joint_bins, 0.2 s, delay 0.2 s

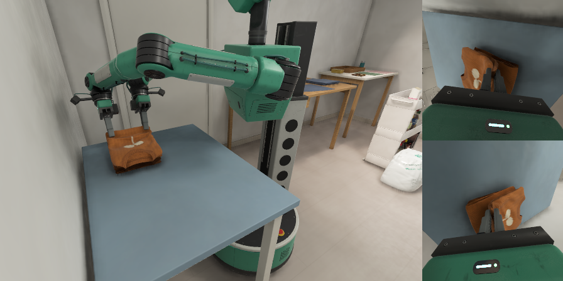R joints 89 27 -93 102 101 -59 53, 542 45 99, -6 50 -86, -30 82 50, 8. L joints 103 3 -119 63 -75 100 71, 668 87 99, -15 49 -86, 27 -81 -51, 8. Torso joints 530. Base. Camera 461 888 433, -21 -87 -44, -97 23 0

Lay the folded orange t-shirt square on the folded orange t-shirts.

125 130 127 129 126 130 126 14 124 126 128 124 127 126 128 12 128 128 128 128
